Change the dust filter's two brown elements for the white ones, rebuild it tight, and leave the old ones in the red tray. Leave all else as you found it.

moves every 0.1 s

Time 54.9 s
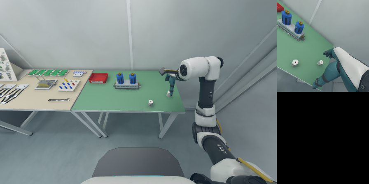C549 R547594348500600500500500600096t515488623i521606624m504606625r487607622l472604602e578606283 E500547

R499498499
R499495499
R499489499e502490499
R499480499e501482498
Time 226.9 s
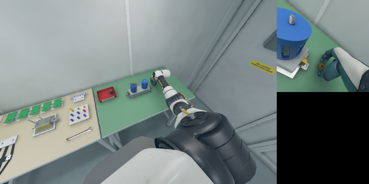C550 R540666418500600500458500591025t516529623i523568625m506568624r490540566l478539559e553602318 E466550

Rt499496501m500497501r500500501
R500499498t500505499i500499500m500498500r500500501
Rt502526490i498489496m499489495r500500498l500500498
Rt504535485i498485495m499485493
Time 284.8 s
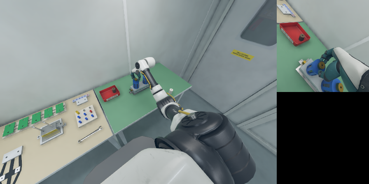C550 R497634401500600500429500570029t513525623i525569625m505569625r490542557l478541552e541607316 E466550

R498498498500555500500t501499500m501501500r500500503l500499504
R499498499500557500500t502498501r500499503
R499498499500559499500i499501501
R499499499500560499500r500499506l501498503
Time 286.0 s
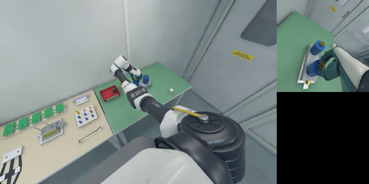C550 R497634402500600500597500524020t514529624i524563625m506564624r490540565l478539559e501591320 E466550

R500497498500485500500t505539482i496479492m499482492
R501497497500469500500t505537482r500500497l501501497
R501497497500461500500t504532486i497482494m500486494r500500497
R501497497500452500500t503532486i498481493r500500497l500500498
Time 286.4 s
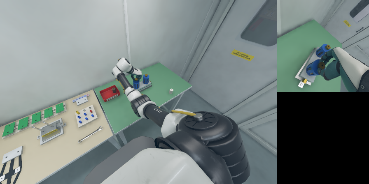C550 R497634401500600500578500563018t516531624i523564626m505563624r490540561l479540556e506601314 E466550

R501497498500444500500r500500497l500500498
R501498498500440500500t501527489i498484494m500489495l500500498
R500498498501438500500t500521493i497488496m500492497r500501497l500501498
R500498498501439500500t499516495i497490497m500494498l500501498
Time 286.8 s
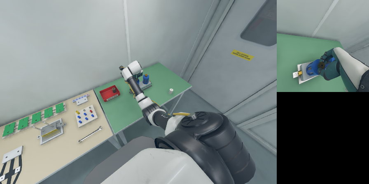C550 R497634402500600500504500600018t516531624i524563625m506564625r490540558l479541553e521613307 E466550

R500497498500440500500t499512496i498492497m500495498l500501498
R500498498500441500500t499511497i499492498m500495498r499501499
R501498498500442501500t499513496i498490497m500494497l500501499
R501497498500445501500t500521493i498487496m500490496r500501499
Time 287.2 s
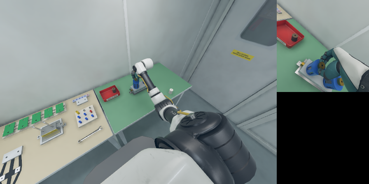C550 R497634402501600500429500571019t515530624i524564626m506565625r490541557l478542551e539610313 E466550

R501497498500446501500t501524491i497485495m500488495r500502499
R501497498500449501500t502526490i497484494m500487495
R500497498500456501500t503525490
R501497498500461500500
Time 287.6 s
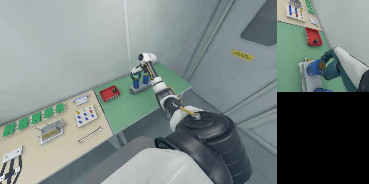C550 R497634401500600500401500511018t514531623i524563625m506565624r490543556l478542551e539599324 E466550

R501497498500464500500t503524491m500488495
R500497498500475500500t502518494i498488496m500490496
R500497498500489500500t502514496i498490497m500492497
Rt502514496m501493497
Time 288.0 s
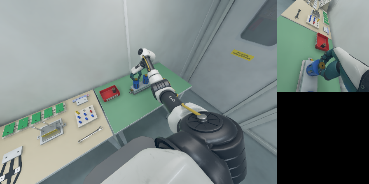C550 R497634401500600500402500482019t514530624i524563625m505565624r490543556l478542551e532588330 E466550

R501497497500500500500t502513496i498491497
Rt502516495i498490497m500492497
Rt503520493i498488496m500490496
R500498498t503523492i498487495m500488495
Rt503522492
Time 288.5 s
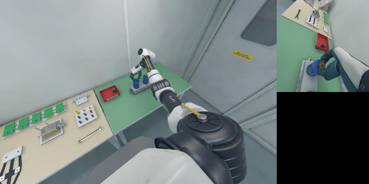C550 R497634401500600500402500482018t514530624i524563625m506565624r490543556l478542551e532588330 E466550

hold
Ri497487496
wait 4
R500498498500501500500t503518494i498489496m500491496
R500497497500504500500t501507498i499496499m500496499
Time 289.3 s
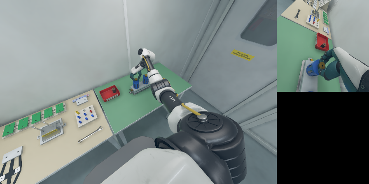C550 R497634401500600500401500483018t514530624i524563625m506565624r490543556l478542551e532588331 E466550

R500497498500517500500t500499500i500501500m500501500
R500497498500530500500t500497500i500503500m500503500
R500498497501537500500t501496500i500505500m500505500
R500498497501542500500
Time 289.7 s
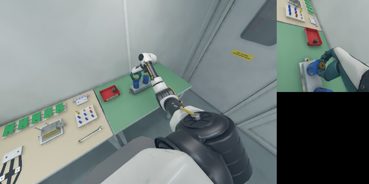C550 R497634401500600500403500525027t514527624i525567625m506569625r490543556l478542551e539599324 E466550

R499499498500547500500m500502500
R498499499500551500500t500498500i500502500m500499500
R498498499500553500500m500499500r500500503l500500503
R498498498500555500500t501498501i499501500r500500504l501498505
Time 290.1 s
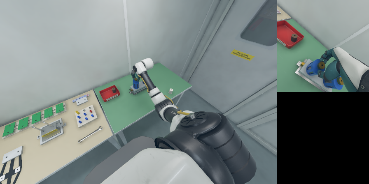C550 R497633401500600500446500584030t514524624i524570625m506569625r490543558l478542553e539610313 E466550

R498499498500557500500r500496505l500498503
R498499499500558500500m500501501r500498505l501498504
R499499499500560499500r500500503l500499504
R499499499500560498500r500501503l501499504
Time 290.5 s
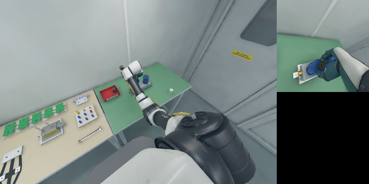C550 R497634402499600500526500596032t515523625i524570625m506570626r490541563l478539558e522613307 E466550

R499499499500561499500r500500502l500500502
R498498499500560499500t500506500i500495500m500494500r500499503
R499497499499553499500
R499497498499545499500t500506500i500495500m500494500
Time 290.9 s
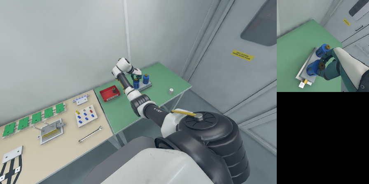C550 R497634402499600501588501548023t514527625i524566626m506565626r490540566l478539559e506601314 E466550

R500497498499537499500t501507498i500497499m500497498r500500499
R500497498500522499500t503521493i499491497m500491496r500500497l501500498
R500497498500503500500t505532487i498485495m499486493
R500497498500483500500t505534485i498485494m499485493r500500497l501500497
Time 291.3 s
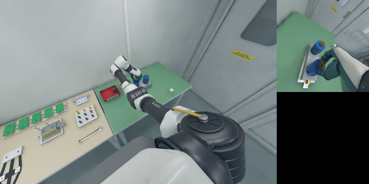C550 R497634401500600500596500528019t514530624i524564625m506564625r490540564l479539558e501591319 E466550

R501497498500469500500t505530488i498486495m499486494r500500497
R501497498500460500500t504526490i498487496m500488495r500500497l501500498
R500497499500452500500t504527489r500500497l500500498
R500497499500444500500i498486495r500500497l500500498
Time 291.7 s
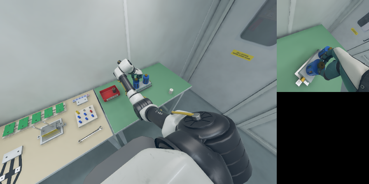C550 R497634401500600499562501578018t516530624i524565625m506563624r490540560l479540555e509605311 E466550

R500497499501440500500t502526490m500490496l500500498
R500497499501439500500t501523491i498488496m500491496r500501497l500501498
R499497498500440500500t501522492l500501498
R499497498500440500500t501520493i498489497m499492497
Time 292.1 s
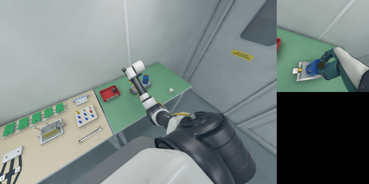C550 R497634401501600500480500598019t515530624i524565625m506564625r490541557l479540552e527613308 E466550

R499497498500442501500r499501499l500501499
R499497497500443501500l500501499
R499497497499445501500t501519493r500501499
R499497498499447500500t501520493i498487496m500491496r500502499
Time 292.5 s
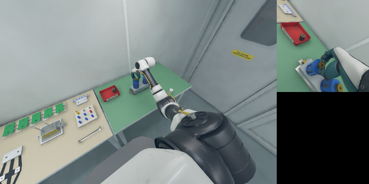C550 R497634401501600501416500554019t515531624i524565625m505564625r490542556l478542551e541607315 E466550

R499497497499451501500t501521493m500490496
R499497497499456501500t502523492
R500497497499461500500m500490496
R500497497499465500500t502519494i499490497m500492497
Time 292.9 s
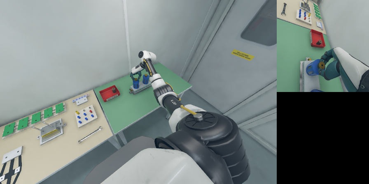C550 R497634401500600500400500496019t514531624i523565625m505564625r490543556l478542551e536595326 E466550

R500497496500478500500t501507498i500496499m500497499
R500497496500494500500t500499500i500501500m500501500
R500497496500514499500t500497500i500503500m500503500
R500498497500529500500t500496500i500505500m500505500
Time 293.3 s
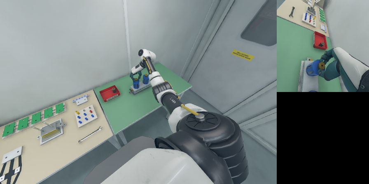C550 R497633401500600500400500497024t513527624i524566625m505566625r490543556l478542551e534591328 E466550

R500499497500537500500i500505500m500504500
R500499498500542500500t500497500i500502500
R499499499500547500500t501498500r500499502l500499501
R498499498500550500500l500499502
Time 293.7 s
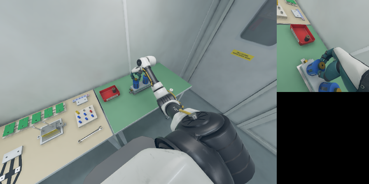C550 R497633401500600500417500556031t514524624i524570625m505569625r490543557l478541552e541605318 E466550

R499498498500552500500m501501500r500497504l501497503
R499499498500555500500t501500500i500501500r500499505l501499505
R499499499500558500500l501499503
R499498499500559499500r500500502l500500502
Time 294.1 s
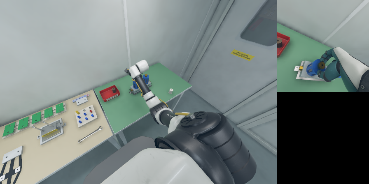C550 R496633401499600499482500598032t515524624i524570625m506570625r490541562l479539556e532613309 E466550

R499498499500559499500r500500502l500500502
R499499499500561499500r500500502
R499499499500561498500r500500502
R499498499500561498500t500504500i500496500m500495500r500499503l501500502
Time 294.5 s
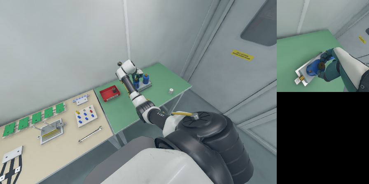C550 R497634402499600500563501577031t515524624i524570625m506570625r490541564l478539558e513609309 E466550

R499497499500553498500
R500497498499546499500t500504500i500496500m500495500
R500497498499539500500t500503500i500496500m500496500
R500497498500523499500t500501500i500496500
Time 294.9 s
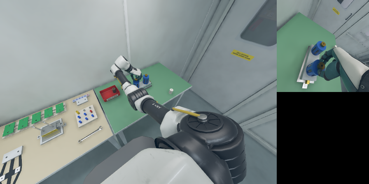C550 R497633402500600500597500526022t514527624i524565625m506564625r490540566l479539559e502593319 E466550

R500497498500505499500t502518495i499492498m500492497r500500499l500500499
R500498498500484500500t505535485i498485494m499484492r500500497l500500497
R500498498500469500500t506538482i497483493m499483491
R500498498500461500500t505535484i497482493m499483492r500500497l501500497
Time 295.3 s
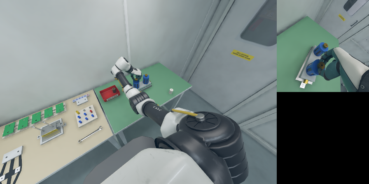C550 R497634401500600500586500550018t515531623i524564625m506563625r490540563l479539557e504598316 E466550

R500498498500453500500t505535484i497481493r500500497l501501497
R500498499500444500500t504532486i498482494r500500497
R500498498500440500500t503529488i498484495m500485494r500500497l500500498
R500498498500438500500t503525491i498487496m500488495r500500497l500500498
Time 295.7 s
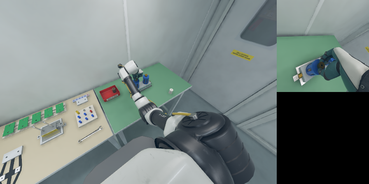C550 R497633402500600500525500597018t515531624i524564625m506563625r490540560l479540554e517611308 E466550

R500498498500439500500t502520493i498489497m500490496l500500498
R499498498500440500500t501515496i499491498m500492497r500501498l500501498
R499498498500443501500t500511497i499493498m500494498
R499498497499444501500t500511497r500501499l500501499
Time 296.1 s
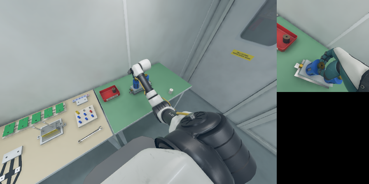C550 R497633402501600501444500583019t515530624i524565625m506563625r491541557l479541552e535612310 E466550

R500498497499445501500t500510497m500494498r499501499l500501499
R500498497499447501500t501513497i499492498m499493497
R500498497499450501500t502518495i498490497m499490496r499501499
R500498497499456500500t502519494r500502499
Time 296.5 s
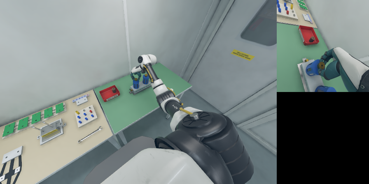C550 R497633401500600501403500524019t514530624i523565625m506563625r490542556l478541551e541602321 E466550

R500498497499460500500
R500498497499464500500t502515496i499492498m500492497
R500498497499477500500t501506499i500497499m500497499r500499500
R500498496500494500500t500499500i500501500m500501500
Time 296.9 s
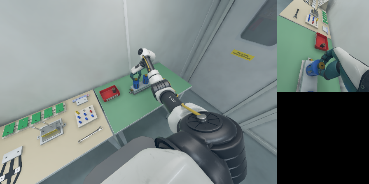C550 R497633401500600500401500483020t514529624i523565625m505563625r490542556l478541551e532589330 E466550

R501498497500513500500t500497500i500503500m500503500
R501498497500529500500t500496500i500505500m500505500
R500498497500538500500t501495500i500506500m500507500r500498503l500499503
R500498497500542500500i500503500m501506500r500499506
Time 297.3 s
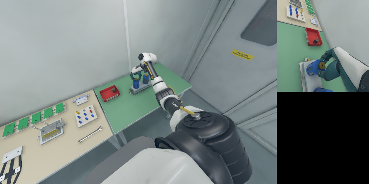C550 R497633401500600500403500524031t514524624i523571625m505570625r490540558l478541552e539598324 E466550

R499499499500546500500t501498500m501502500r500499505l501498506
R498499499500550500500
R498498499501553500500r500500502l500500503
R498498498501555500500r500500502l500500502
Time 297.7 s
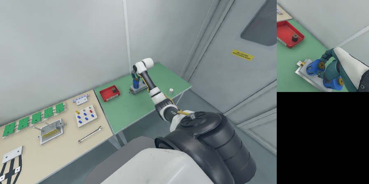C550 R497633401500600500444500583033t515523624i523571625m506571625r490540563l479539557e539610313 E466550

R498499498501557500500r500500502l500500502
R499498499500558500500r500500502
R499498499500560499500r500500502l500500501
R499498500500561499500r500500502
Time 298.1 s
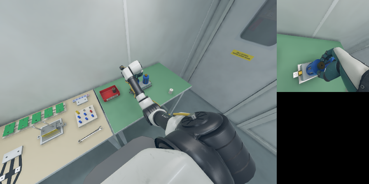C550 R497633402499600500525500597033t515523624i523571625m506571625r490540565l478539559e522613307 E466550

R499499499500561499500
R499498499500560499500t500505500i500495500m500495500
R499497498499554498500
R499497498499546499500t500505500i500495500m500495500
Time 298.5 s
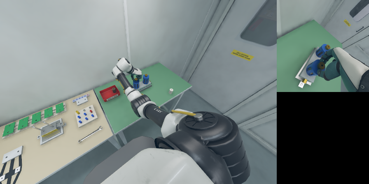C550 R497633402499600500587500550024t515527624i523566625m506566625r490540566l478539559e506601314 E466550

R500497498499539499500t500502500m500499500
R500497498500525499500t502519494i499491497m499491496r500500499l501500499
R500497498t505537483i498482493m499482491r500500497l501500497
Rt507545475i497477490m499478489
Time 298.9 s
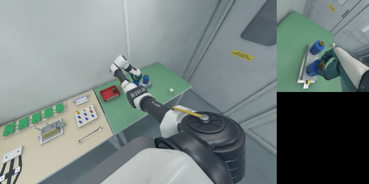C550 R497634401500600500597500522018t515531624i524564625m506563624r490540564l479539557e501590320 E466550

R501497498500500500500t507542477i497478491m499481491r500500497
Rt506541478m499480491r500500497l500500498
Rt505536482i497480492m499483492l501501498
R501497499500499500500t504531487i497484495m500487495r500500497l501501498
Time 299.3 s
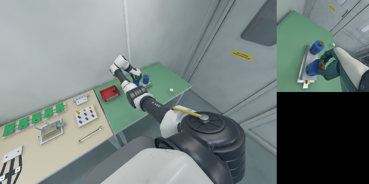C550 R497633401500600500598500522017t515531624i526564625m506562624r490540561l479540555e501590320 E466550

R500497500500490501500t504524491i496488496m499490496r500500497l500501498
R500497500500475501500t503517495i497491498m500493498l500500498
R501498499500464500500t503512496i498493498m500496498r500501497l500500498
R500498499501456500500t502508498i499495499m501498499l500501498
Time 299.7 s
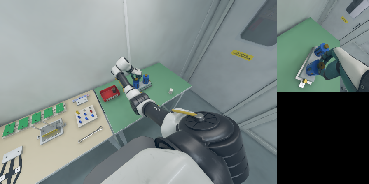C550 R497633402500600499583500556019t516530624i524565625m506562625r490540558l479540552e505599315 E466550

R500498499501448500500t501507498m500499499
R500498498500442500500t501512497i499493498m500497499r499502499
R500498498500439500500t502520493i498489496m500493497r499502500
R500498498500439500500t503528489i498484494m500489495
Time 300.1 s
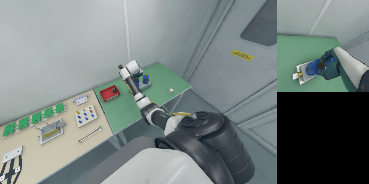C550 R497633402500600499515500599018t516530624i524565625m506563624r490542557l478541551e519612308 E466550

R499498498501440500500r500501500
R499498498500441501500t503529488i498483494m500488495r500501499
R499498498499443501500
R499498497499444501500
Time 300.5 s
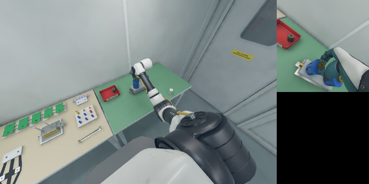C550 R497633402501600500436500577018t515531624i525565625m506563624r490543556l478541551e537611312 E466550

R499498497500446501500t504527489i497484495m499488495
R499498497499448501500t504524491i497486496m499489496
R499498497499453500500t504522492i497487496m500491496
R500497497499459500500t504520493i497488496m500492497
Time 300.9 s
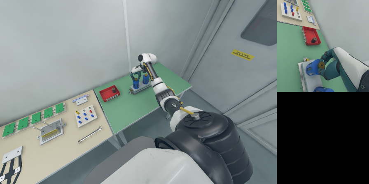C550 R496633402501600501401500516018t514531624i524565625m506563625r490543556l478541551e539600323 E466550

R500498497499462500500t503518494m500493497
R500498496499470500500t502510497i499493498m500496498
Rt500501500i501499500m500499500
R501498496500503500500t500499500i501502500m500502500
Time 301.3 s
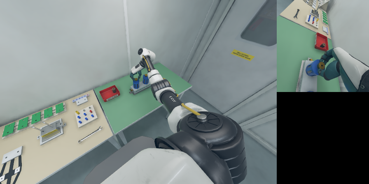C550 R497633401500600500401500484021t514528624i524565625m506563625r490543556l478541551e532589330 E466550

R501498496500522500500t500497500i500504500m500504500
R501498496500534500500t500495500i500506500m500507500r500499502l500499502
R500498497500540500500t501494500i500504500m501506500r500498503l500499503
R499499498500545500500t501496500i500501500m501505500r500497504
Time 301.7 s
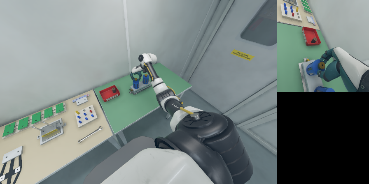C550 R497633401500600500405500532032t515523624i524571625m506570625r490542559l478540553e540600323 E466550

R498499498500549500500t501499500m500501500r500499506l501499505
R498499499500553500500r500499505
R498498499500556500500r500500504l500500503
R499498499500558500500r500500502l500500502
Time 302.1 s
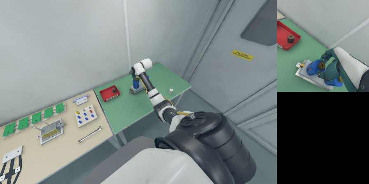C550 R496633401499600499454500589032t515523624i524570625m506571625r490540564l478540558e537611312 E466550

R499498499501558499500r500500502
R499499499500559499500
R499499499500560499500l500500501
R500498499500561499500
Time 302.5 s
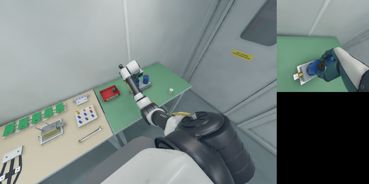C550 R497633402498600500537501593032t515523624i524570625m506571625r490540566l478540559e519612308 E466550

R499498499500561498500i500499500
R499498499500556498500t500504500i500495500m500496501
R500497498500549499500
R501497498499543499500t500504500i500495500m500496500
